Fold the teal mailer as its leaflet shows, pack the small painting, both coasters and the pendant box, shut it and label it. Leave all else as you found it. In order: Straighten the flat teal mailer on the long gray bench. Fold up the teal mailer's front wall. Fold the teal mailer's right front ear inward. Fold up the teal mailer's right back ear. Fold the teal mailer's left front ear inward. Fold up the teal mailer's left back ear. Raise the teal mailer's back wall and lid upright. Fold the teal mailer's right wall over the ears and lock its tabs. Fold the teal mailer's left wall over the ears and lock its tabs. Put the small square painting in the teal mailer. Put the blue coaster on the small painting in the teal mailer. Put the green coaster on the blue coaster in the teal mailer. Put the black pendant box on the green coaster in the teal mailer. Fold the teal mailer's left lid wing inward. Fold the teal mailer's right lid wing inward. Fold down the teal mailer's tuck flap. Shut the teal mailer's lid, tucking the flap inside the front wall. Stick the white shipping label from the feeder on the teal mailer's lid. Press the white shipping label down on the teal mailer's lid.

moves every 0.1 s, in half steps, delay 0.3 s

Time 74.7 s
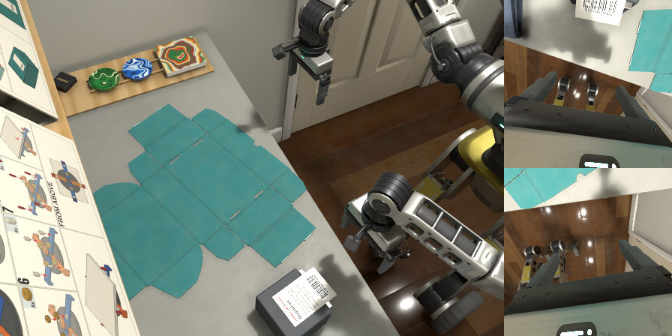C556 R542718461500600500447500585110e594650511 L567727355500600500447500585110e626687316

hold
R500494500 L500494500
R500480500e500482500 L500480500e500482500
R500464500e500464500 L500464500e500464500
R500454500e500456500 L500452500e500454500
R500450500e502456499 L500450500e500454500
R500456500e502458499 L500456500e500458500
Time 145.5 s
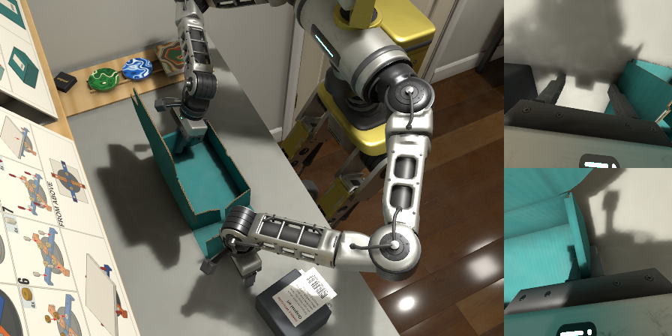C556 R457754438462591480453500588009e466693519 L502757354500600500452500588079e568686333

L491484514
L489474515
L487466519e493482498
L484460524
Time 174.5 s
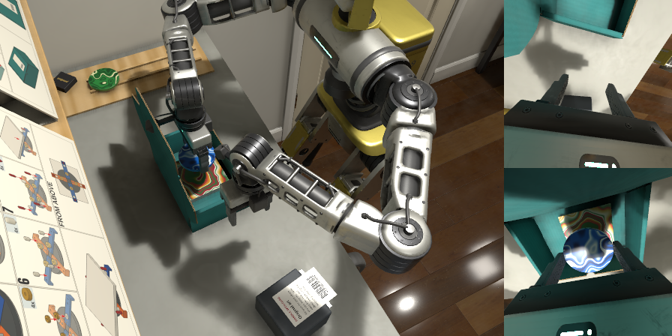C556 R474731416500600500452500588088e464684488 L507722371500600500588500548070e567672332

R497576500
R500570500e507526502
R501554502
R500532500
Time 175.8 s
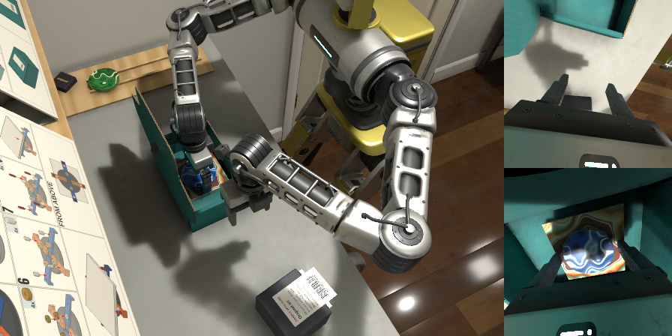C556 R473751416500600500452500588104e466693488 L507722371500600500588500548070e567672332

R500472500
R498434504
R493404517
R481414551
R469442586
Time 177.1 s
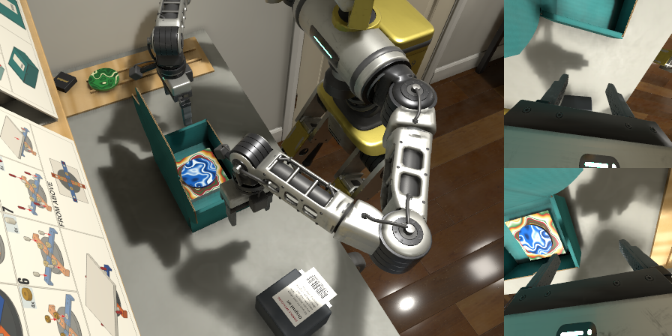C556 R459728455500600499452501588110e464681524 L507722371500600500588500548070e567672332

R403514571e514492528
R399516564e504494507
R398518560e499496498
R397520558
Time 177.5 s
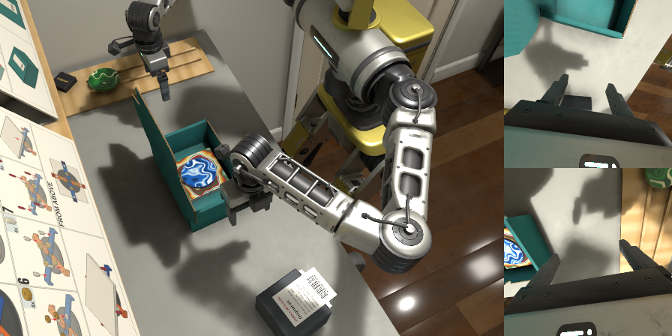C556 R442729475500600499452501588110e471680540 L507722371500600500588500548070e567672332

R395522557501500502500
R397524555
R406526553
R413526546
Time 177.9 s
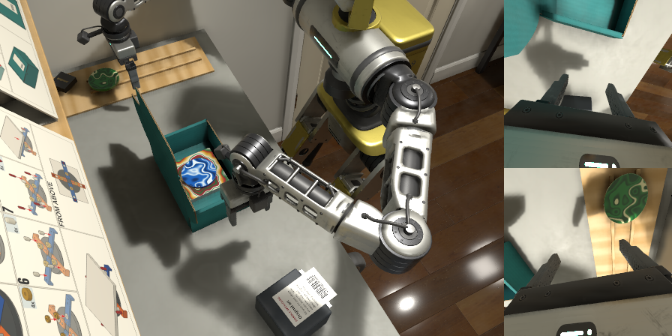C556 R419733488501600499452501588110e471679540 L507722371500600500588500548070e567672332

R435520532
R471508512
hold
hold
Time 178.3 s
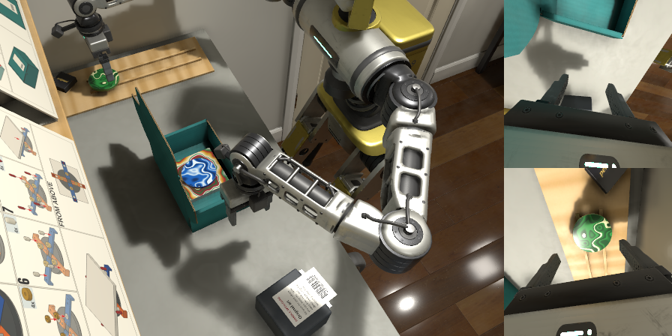C556 R400738500501600499452501588110e466681530 L507722371500600500588500548070e567672332

R499500498
hold
hold
hold
hold
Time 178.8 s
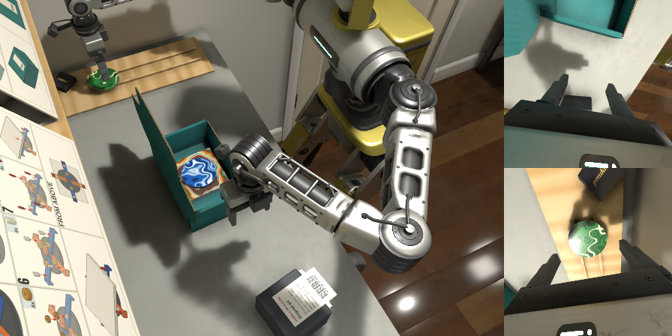C556 R398739501500600500452500588110e465681527 L507722371500600500588500548070e567672332

R500500497
hold
R502500499
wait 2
R497520500
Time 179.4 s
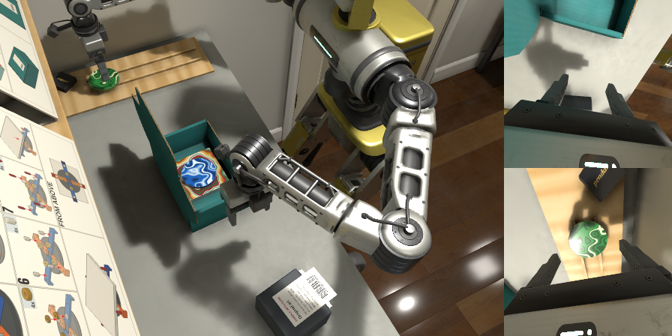C556 R398739500500600500452500588110e465681527 L507722371500600500588500548070e567672332

R496540498
R497546500
R498544501
R500538500
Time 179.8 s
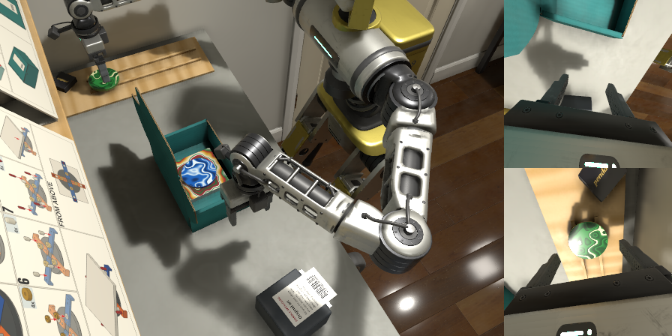C556 R398741500500600500452500588110e465681526 L507722371500600500588500548070e567672332

R500532500500500500472
R500520500
R500510500
hold
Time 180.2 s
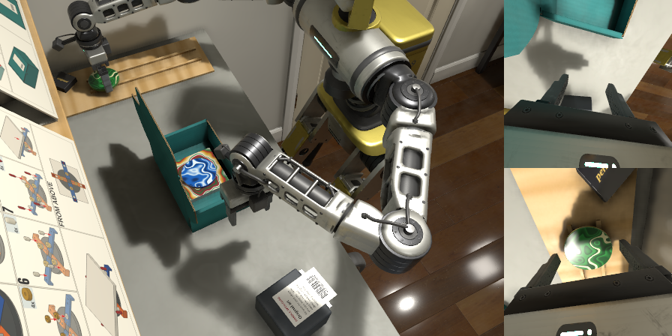C556 R398750500500600500452500588110e465686524 L507722371500600500588500548070e567672332

hold
R500506500502500499492
R500504500
R500498500
R503484497
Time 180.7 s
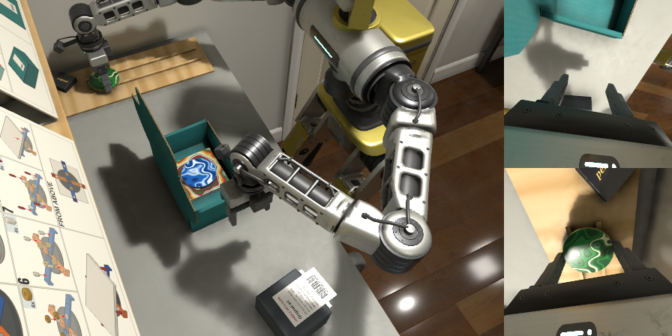C556 R398752500500600499452500588088e465687523 L507722371500600500588500548070e567672332

R515446490e506472532
R532416482
R562424467
R584448453
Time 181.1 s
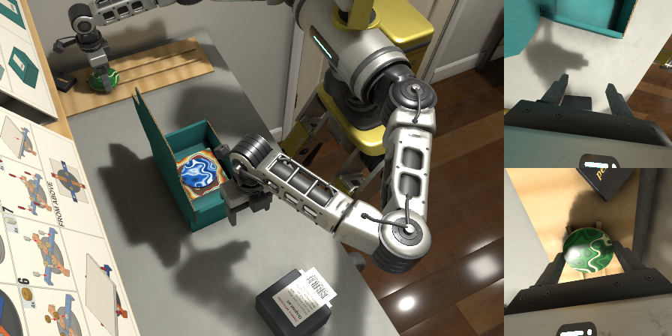C556 R398751500501600500452500588088e465686523 L507722371500600500588500548070e567672332

R596462446
R600470445
R602476443e512490526
R602480443
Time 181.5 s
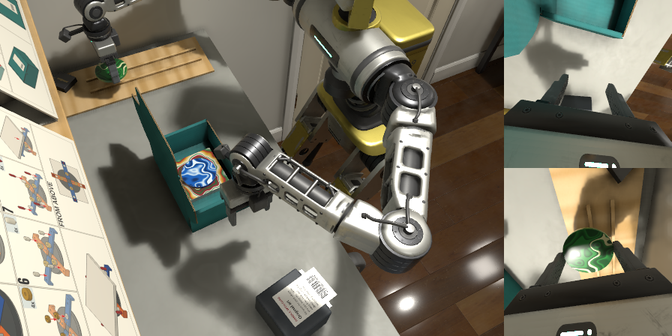C556 R410736493500600500452499588088e468680535 L507722371500600500588500548070e567672332

R602482440
R599484437
R594488429
R585492421
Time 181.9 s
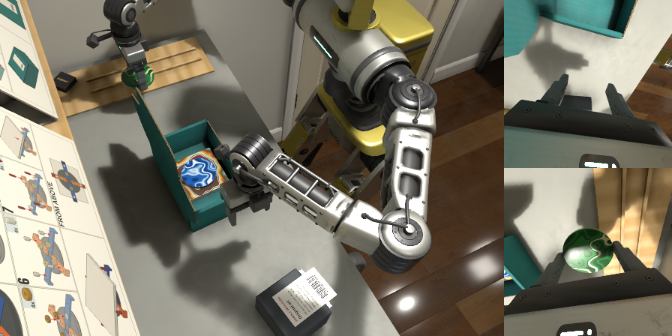C556 R432730481500600500452500588088e471679541 L507722371500600500588500548070e567672332

R573498410
R562502401
R551508394e474506403
R544510392
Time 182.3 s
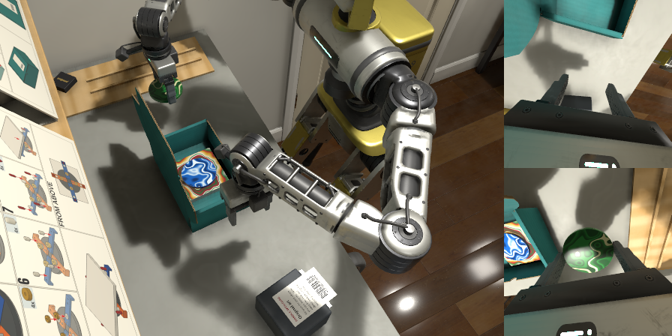C556 R452728465500600500452500588088e468680535 L507722371500600500588500548070e567672332

R540510391498500501500
R540510391
R540510391
R537510399
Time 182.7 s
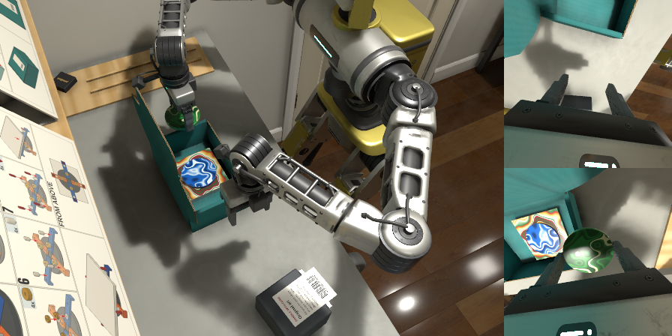C556 R464729443501600501452500588088e463682514 L507722371500600500588500548070e567672332

R523506438
R506500479
hold
R498500501
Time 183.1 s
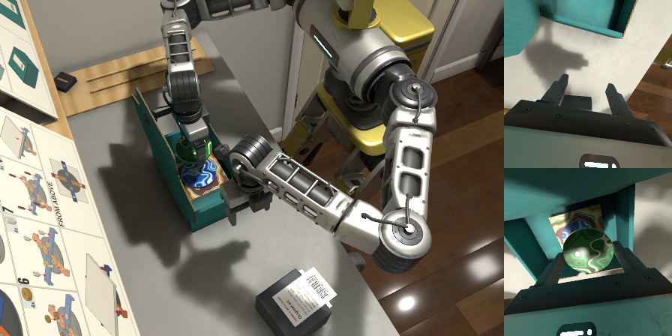C556 R473731419500600501452499588088e464684490 L507722371500600500588500548070e567672332

hold
hold
hold
R500500503
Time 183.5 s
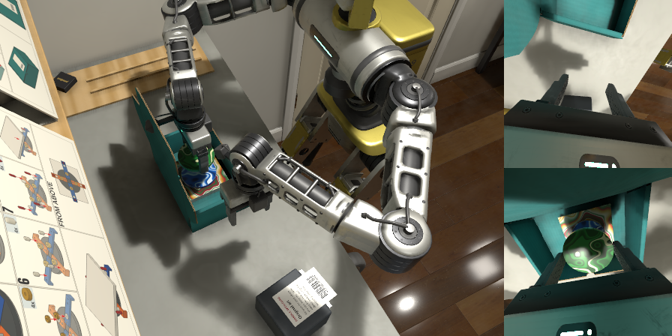C556 R474732416500600500452500588088e464684488 L507722371500600500588500548070e567672332

hold
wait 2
R500526500
R500554500e503518503
R500566500
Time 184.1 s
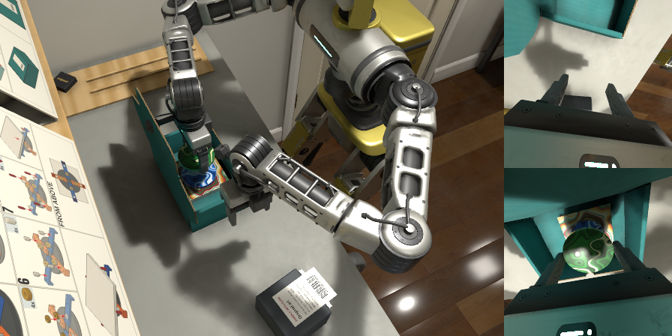C556 R474732417500600500452500588088e464684488 L507722371500600500588500548070e567672332

R497562500
R500548500
R501532502
R500516500
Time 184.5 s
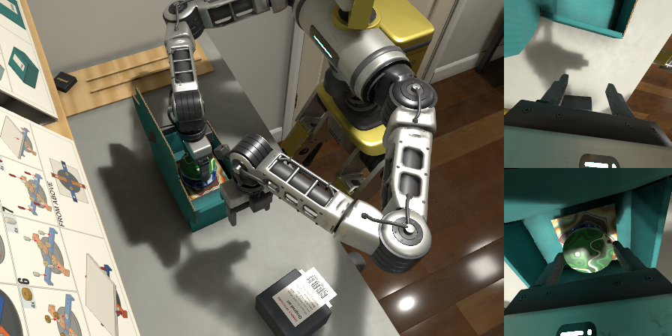C556 R473743417500600500452500588088e465688488 L507722371500600500588500548070e567672332

R500508500500500500516
hold
R500504500
hold
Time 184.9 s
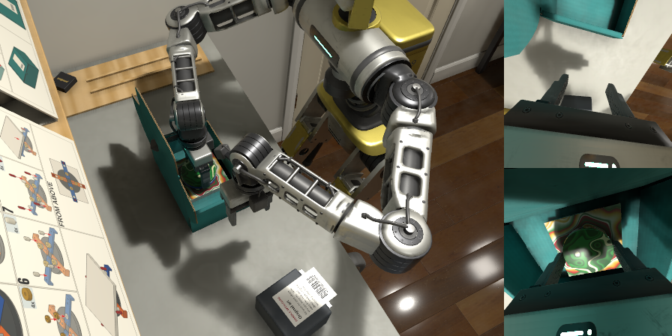C556 R473749417500600500452500588088e466692488 L507722371500600500588500548070e567672332

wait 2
R500498500
R500488500
R498472501
R495436510
